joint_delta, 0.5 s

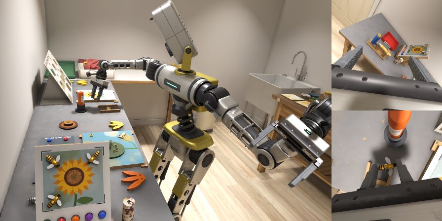R joints 103 122 -105 110 -89 73 -27, 255 -543 84, 29 8 -95, 26 -97 0, 44. L joints -8 65 80 90 -94 103 1, 300 618 351, 85 -10 -51, 14 -90 41, 110. Torso joints 433. Base. Camera 826 822 660, -59 -70 -39, -79 60 12

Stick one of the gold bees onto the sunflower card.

R512531530265583574135490 L500501500500500500500500 B500500500
